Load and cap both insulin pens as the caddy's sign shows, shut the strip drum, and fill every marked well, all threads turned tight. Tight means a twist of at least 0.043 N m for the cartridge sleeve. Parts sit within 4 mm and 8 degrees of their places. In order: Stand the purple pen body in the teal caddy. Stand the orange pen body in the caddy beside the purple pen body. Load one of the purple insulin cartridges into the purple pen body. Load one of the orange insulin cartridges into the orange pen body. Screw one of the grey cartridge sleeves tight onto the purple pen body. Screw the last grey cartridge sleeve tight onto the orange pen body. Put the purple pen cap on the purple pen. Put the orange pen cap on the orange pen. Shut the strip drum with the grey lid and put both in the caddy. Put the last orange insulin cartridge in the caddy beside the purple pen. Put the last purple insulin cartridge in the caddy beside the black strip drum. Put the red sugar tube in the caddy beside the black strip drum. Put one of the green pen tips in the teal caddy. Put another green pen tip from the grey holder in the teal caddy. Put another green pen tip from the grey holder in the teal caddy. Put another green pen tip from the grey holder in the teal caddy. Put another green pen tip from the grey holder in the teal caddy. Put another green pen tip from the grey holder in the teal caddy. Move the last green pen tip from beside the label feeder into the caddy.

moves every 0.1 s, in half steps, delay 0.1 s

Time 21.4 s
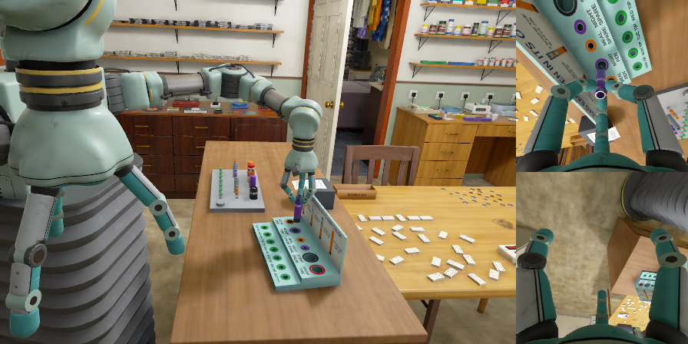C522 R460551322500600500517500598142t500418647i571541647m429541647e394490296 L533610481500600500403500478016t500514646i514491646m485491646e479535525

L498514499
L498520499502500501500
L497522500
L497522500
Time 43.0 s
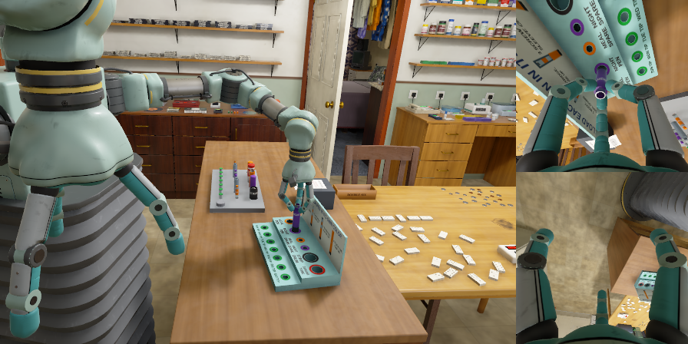C522 R460551322500600500517500598142t500418647i571541647m429541647e394490296 L532618481503600500403503478016t500514646i514491646m486491646e479539525

L497512500
L497512500
L499512502
L499512502
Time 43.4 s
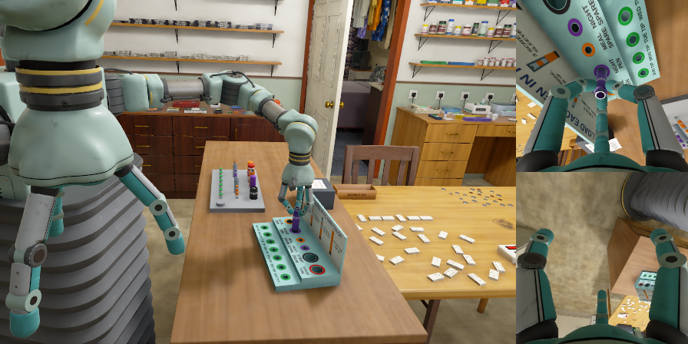C522 R460551322500600500517500598142t500418647i571541647m429541647e394490296 L532620481503600500403503478016t500514646i514491646m486491646e479541525

L497512500
L497512500
L497510500
L497510500
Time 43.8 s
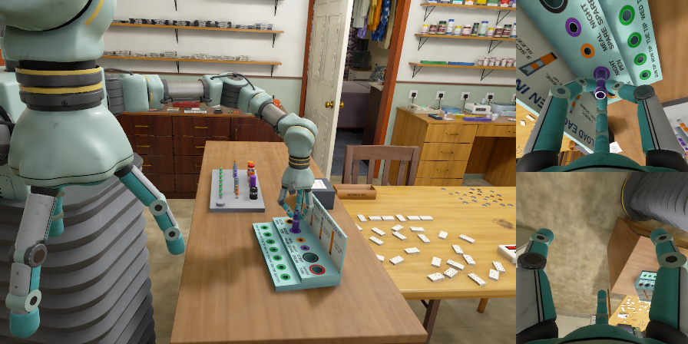C522 R460551322500600500517500598142t500418647i571541647m429541647e394490296 L532623481503600500403503478016t500514646i514491646m486491646e479542525

L497510500
hold
hold
hold
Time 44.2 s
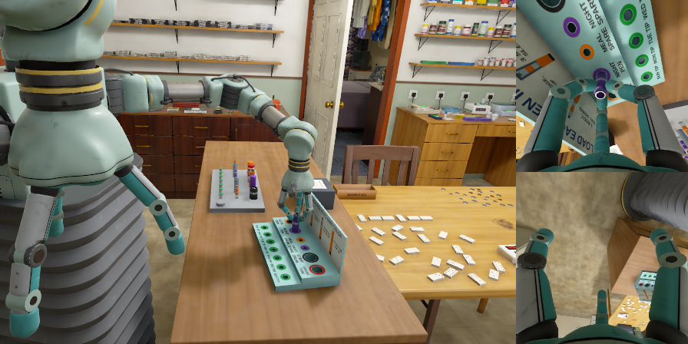C522 R460551322500600500517500598142t500418647i571541647m429541647e394490296 L532625481503600500403503478016t500514646i514491646m486491646e479543524

Li486504494m514504494
Lt500499499i493502497m507502497
L497498500500502500500t500501500i500499500m500499500
Lt500502500i501499500m499499500
Lt500503500i502498500m498498500
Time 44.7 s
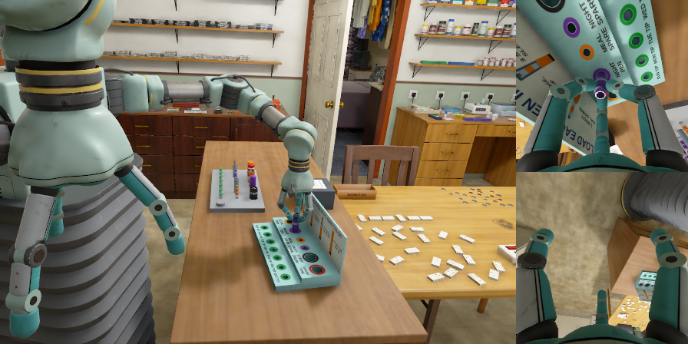C522 R460551322500600500517500598142t500418647i571541647m429541647e394490296 L532625480503600500402503478019t500516646i516491647m484491647e479543524

L499494502t500504500i503498500m497498500
L499488502
L499474502t500503500
L496460502t500503500
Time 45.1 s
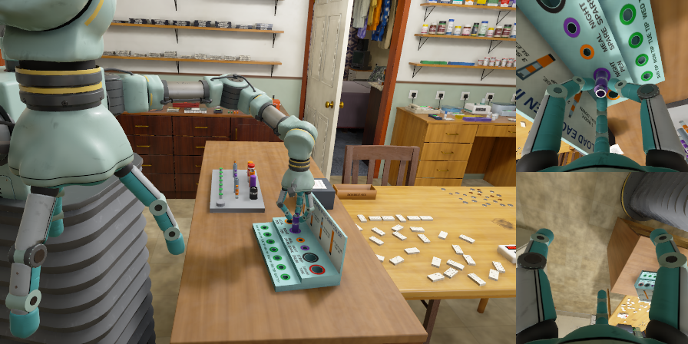C522 R460551322500600500517500598142t500418647i571541647m429541647e394490296 L532624481503600500402503479026t500520646i519489647m481489647e479543525

L496438502
L496418502t500504501i502499500m498499500
L495396506500498500500
L492384514500496500500i502499500m498499500
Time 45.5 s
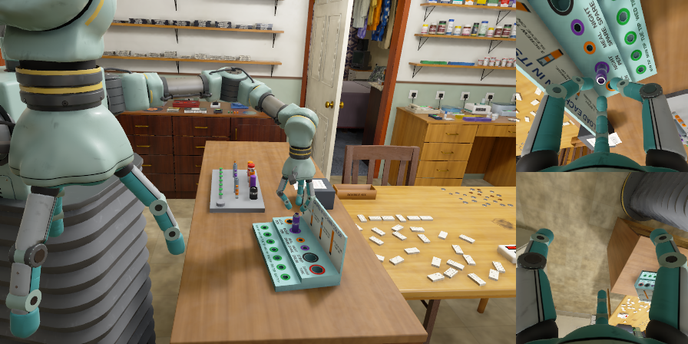C522 R460551322500600500517500598142t500418647i571541647m429541647e394490296 L532614481503600500402503479030t500523647i520488647m480489647e479538526

L485390532500490500500
L479408549500484500500
L470436570500478503500
L463460591500472503500
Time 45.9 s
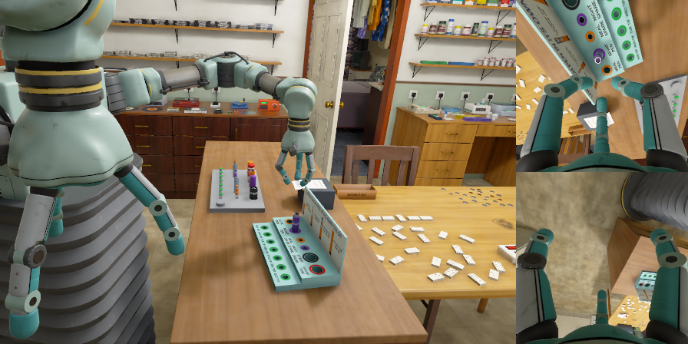C522 R460551322500600500517500598142t500418647i571541647m429541647e394490296 L529595488503600500404503471033t500525647i521488647m479488647e473527532

L455488608500466503500
L451508619499462502500
L447522624499460502500
L448526627499458502500
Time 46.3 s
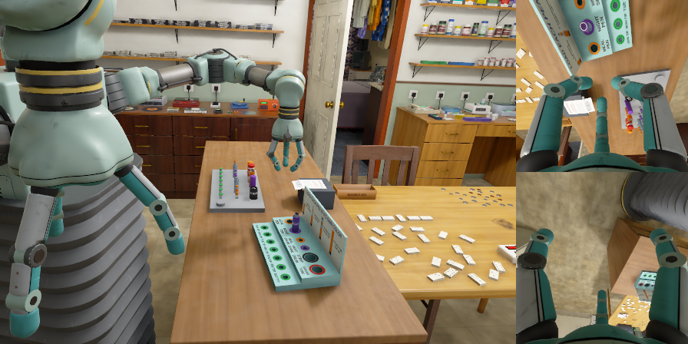C522 R460551322500600500517500598142t500418647i571541647m429541647e394490296 L522595507502600500413502451033t500525647i521488647m479488647e461528545

L447528624500458500500
L449528625500458500500
L447528624500460500500
L449528625500460503500
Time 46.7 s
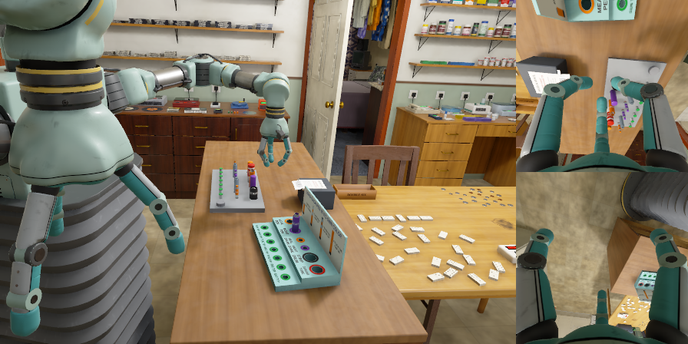C522 R460551322500600500517500598142t500418647i571541647m429541647e394490296 L513600529502600500428501431033t500525647i521488647m479488647e447534556

L447528624500460503500
L449530623499460502500
L451540617500462500500
L455548608500464500500
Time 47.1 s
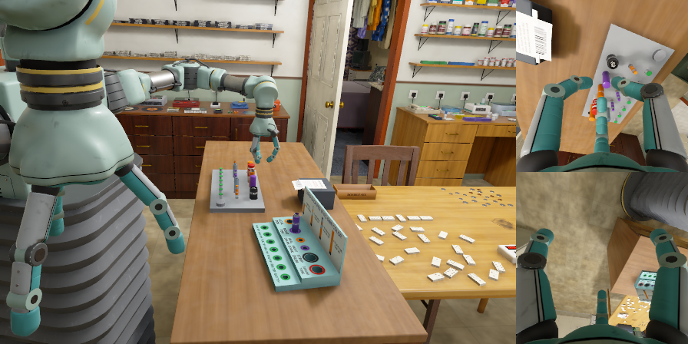C522 R460551322500600500517500598142t500418647i571541647m429541647e394490296 L505606550500600500446500416033t500525647i521488647m479488647e435538563

L462552590500470500500
L468548572500476500500
L476542550500482500500
L485534532
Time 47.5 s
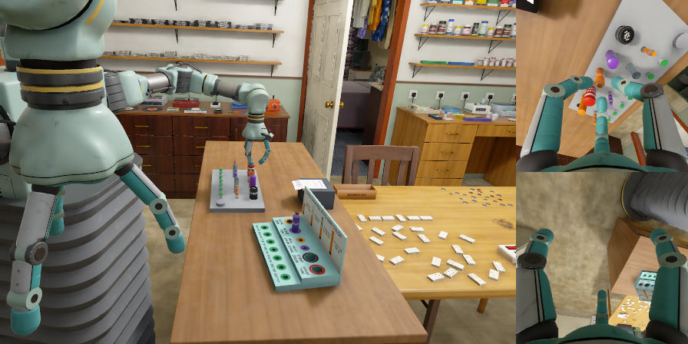C522 R460551322500600500517500598142t500418647i571541647m429541647e394490296 L499614563500600499459499409033t500525647i521488647m479488647e430541565

L490522515500494500500
hold
hold
hold
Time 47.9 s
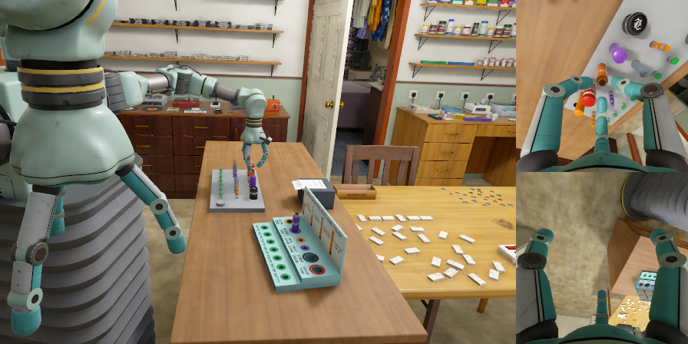C522 R460551322500600500517500598142t500418647i571541647m429541647e394490296 L498618567500600499463499407033t500525647i521488647m479488647e429542565

hold
hold
L498496496
hold
L498496496
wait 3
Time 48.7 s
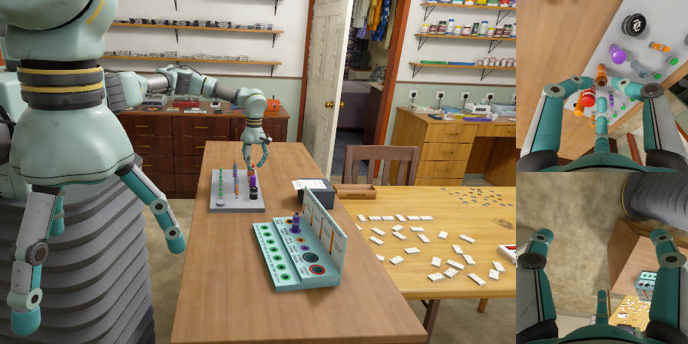C522 R460551322500600500517500598142t500418647i571541647m429541647e394490296 L498618566500600499463499407033t500525647i521488647m479488647e429542565

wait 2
L498502499
L500508497503500500500
L498518496
L497524498
L497530498
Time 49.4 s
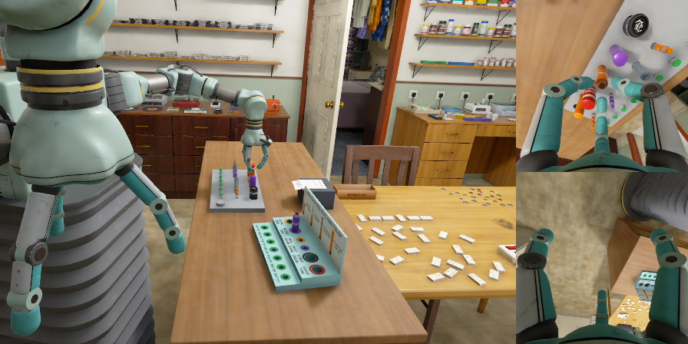C522 R460551322500600500517500598142t500418647i571541647m429541647e394490296 L498621566500600500463500407033t500525647i521488647m479488647e430542565

L497530500t500495500i496502500m504502500
L498526499t500494500i496503500m504503500
L498518499t500494500i496503500m504503500
L498510499t500494500i496503500m505503500
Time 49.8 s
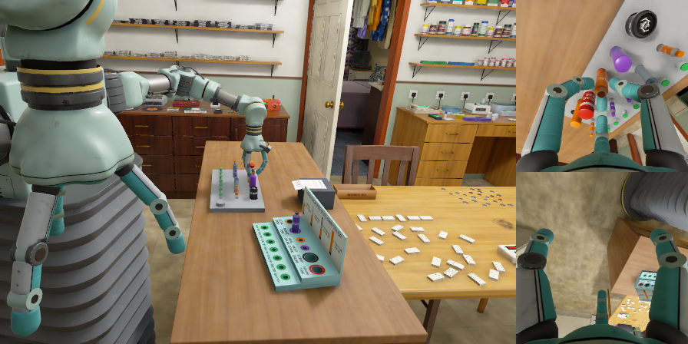C522 R460551322500600500517500598142t500418647i571541647m429541647e394490296 L498626566500600500462500407024t500519647i518490647m482490647e432543564

Li495503500m505502500
Lt500496498i495503498m505503498
Lt500492496i490506495m510506495
Lt500491495i488507493m512507493
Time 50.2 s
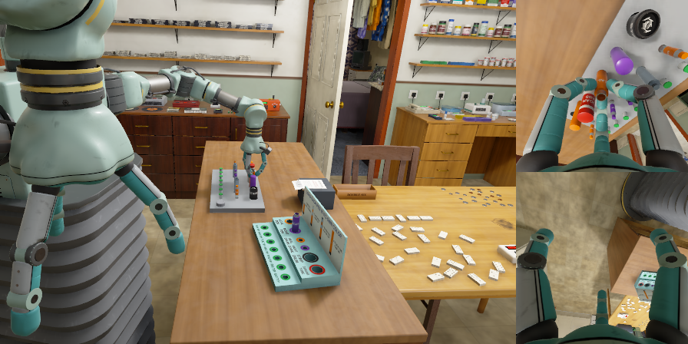C522 R460551322500600500517500598142t500418647i571541647m429541647e394490296 L498627566500600500463501407017t500516646i515492647m485492647e432543564

Lt500492496i490505494m510505494
Li491505495
L497494498t500492496i489506494m511506494
L497480498t500490495i487507493m513507493
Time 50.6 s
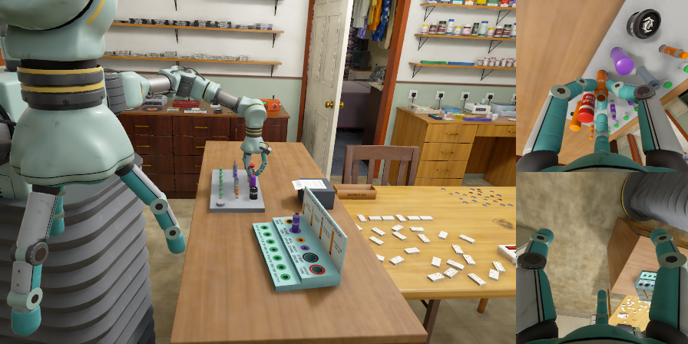C522 R460551322500600500517500598142t500418647i571541647m429541647e394490296 L498627566500600500463500407016t500515646i514492646m486492646e432543564

L497462498i486508492m514508492
L498438499t500489495m515508492
L497418498
L502398488500504500500
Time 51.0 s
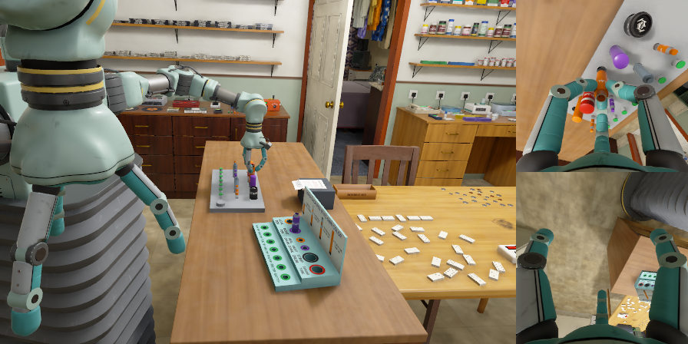C522 R460551322500600500517500598142t500418647i571541647m429541647e394490296 L498619566500600500463501407016t500515646i514492646m486492646e429542565

L506388479500508500500
L514392460500514500500
L522404443500520500500
Re504500501 L532426421500530503500e545468482
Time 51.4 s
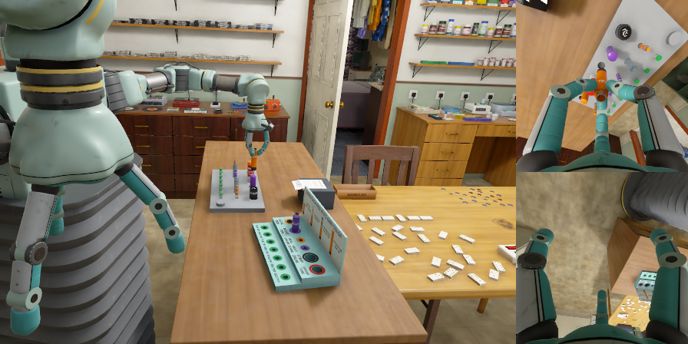C522 R460551322500600500517500598142t500418647i571541647m429541647e394490296 L501601561501600500456500410016t500514646i514492646m486492646e430540565

L539446406500536503500
L546466391502542501500
L546480384500544500500
L549488378498546499500
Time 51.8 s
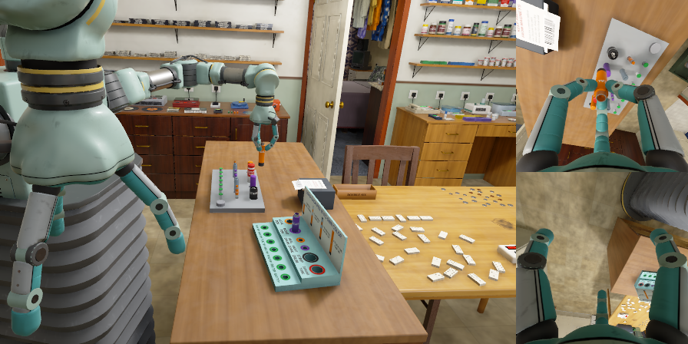C522 R460551322500600500517500598142t500418647i571541647m429541647e394490296 L508594543500600501437500423016t500514646i514492646m486492646e440534560

L550490379498546499500
L550492379500546500500
L550492379500546500500
L550494379500546500500
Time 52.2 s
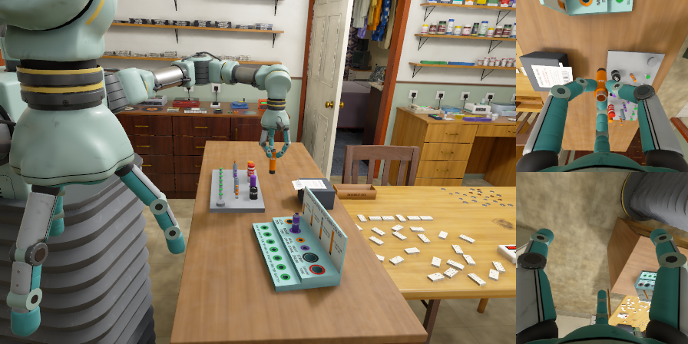C522 R460551322500600500517500598142t500418647i571541647m429541647e394490296 L517593523500600501418500443016t500514646i514492646m486492646e453531552

L549498381498546499500
L544514390498542499500
L540532401498538499500
L532556421500530500500
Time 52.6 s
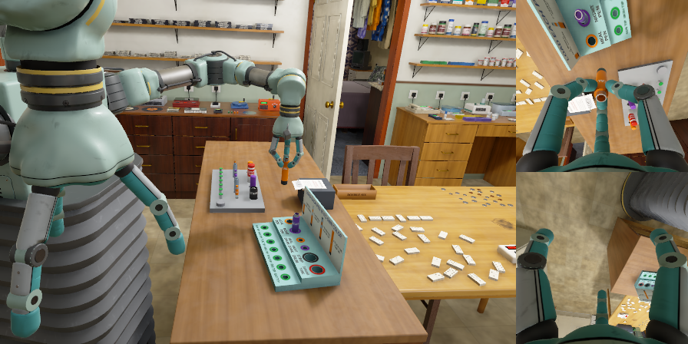C522 R460551322500600500517500598142t500418647i571541647m429541647e394490296 L526595503500600500406500466016t500514646i514492646m486492646e466530541

L524574437500524500500
L514584460500516500500
L507584478t500490496
L502572491498504499500
